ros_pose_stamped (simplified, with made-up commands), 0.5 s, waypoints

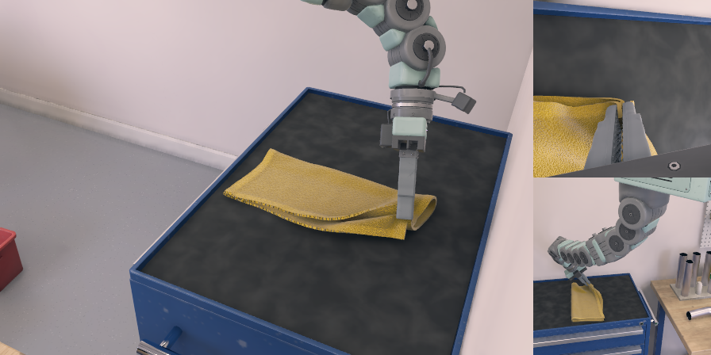R 668 -237 1003, -13 -54 -83, -42 -73 54, 5. Camera 336 -884 1555, 14 80 -58, 99 -15 2
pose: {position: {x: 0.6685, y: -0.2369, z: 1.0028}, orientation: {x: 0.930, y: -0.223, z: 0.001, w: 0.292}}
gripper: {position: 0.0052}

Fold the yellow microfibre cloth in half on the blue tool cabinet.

pose: {position: {x: 0.6689, y: -0.2372, z: 1.0248}, orientation: {x: 0.955, y: -0.218, z: -0.001, w: 0.200}}
gripper: {position: 0.0030}
